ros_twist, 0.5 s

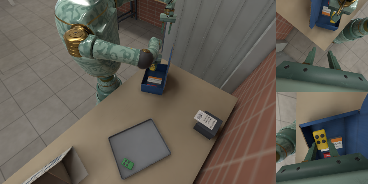R 389 42 94, -1 -1 -100, 100 -8 0, 36. L 450 252 270, -2 -26 -97, -100 6 1, 39. Base. Camera 428 -728 836, -12 57 -81, 98 18 -2

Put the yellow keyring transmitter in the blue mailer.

right_twist: {linear: {x: 0.000, y: 0.006, z: -0.130}, angular: {x: -0.01, y: 0.00, z: 0.00}}
right_gripper: {position: 0.019}
left_twist: {linear: {x: 0.000, y: 0.000, z: 0.000}, angular: {x: 0.00, y: 0.00, z: 0.00}}
left_gripper: {position: 0.039}
cmd_vel: {linear: {x: 0.000, y: 0.000}, angular: {z: 0.000}}
